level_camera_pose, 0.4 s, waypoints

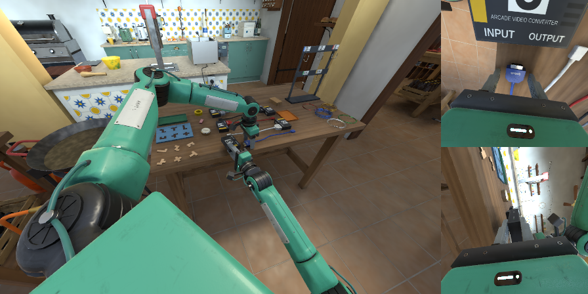R 46 468 502, -48 -1 88, 1 -100 0, 26. L 148 500 585, 13 99 4, -34 0 94, 62. Camera 518, 0 67 74, 100 0 0
R511617375452499588501400500026 L537625396513599504466500594062

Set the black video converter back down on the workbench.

R511617375452499588501400499000 L535617396512599505463500593102
